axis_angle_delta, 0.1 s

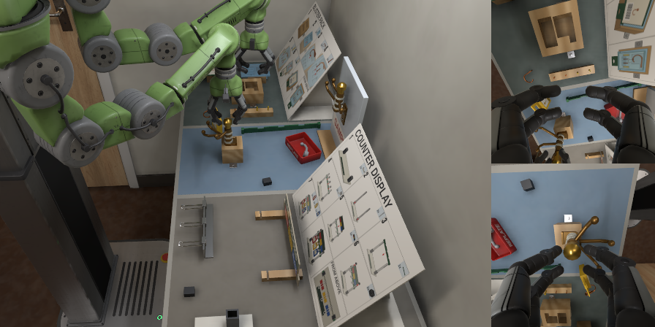R 414 168 148, 0 0 -100, -100 -1 0, 32, tips 18 -24 147, 18 24 147, -18 24 147, -18 -24 147. L 507 377 181, 0 0 -100, 98 -21 0, 32, tips 18 24 130, 18 -24 130, -18 -24 131, -18 24 130. Base. Camera 423 -817 887, 3 72 -69, 100 -5 0

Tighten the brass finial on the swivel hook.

right position: -0.8 -0.3 -0.1; rotation: 0.00 0.00 1.00 29.3; gripper: 3.2; thumb: 0.0 -0.1 0.0; index: 0.0 0.0 0.0; middle: 0.0 0.0 0.0; ring: 0.0 0.0 0.0
left position: 0.0 0.0 0.0; gripper: 3.2; thumb: 0.0 0.0 0.0; index: 0.0 0.0 0.0; middle: 0.0 0.0 0.0; ring: 0.0 0.0 0.0
base: 0.0 0.0 0.0
